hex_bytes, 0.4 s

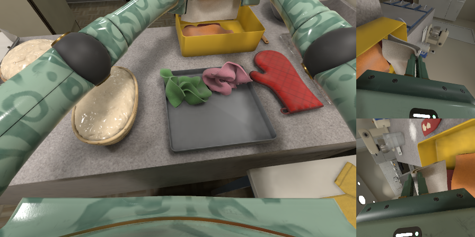R 239 251 702, -3 48 88, 2 88 -48, 12. L 31 245 664, 27 35 90, 10 -94 34, 5. Base. Head 0 60. Camera 417, 0 87 50, 100 0 0

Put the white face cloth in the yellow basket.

8019368A67B47FA803EDF7BC6C2849800800800FA5800800800800800
